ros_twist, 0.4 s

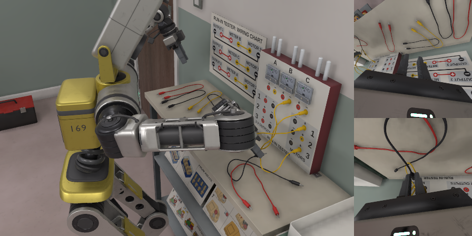R 492 -75 84, 59 -5 -80, -24 94 -23, 10. L 312 387 244, 44 -15 -88, 31 95 0, 23. Base. Camera 111 -972 798, 10 85 -52, 99 -13 -1

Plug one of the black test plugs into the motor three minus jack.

right_twist: {linear: {x: 0.178, y: 0.105, z: -0.022}, angular: {x: -0.06, y: -0.03, z: 0.11}}
right_gripper: {position: 0.000}
left_twist: {linear: {x: 0.000, y: 0.000, z: 0.000}, angular: {x: 0.00, y: 0.00, z: 0.00}}
left_gripper: {position: 0.023}
cmd_vel: {linear: {x: 0.000, y: 0.000}, angular: {z: 0.000}}
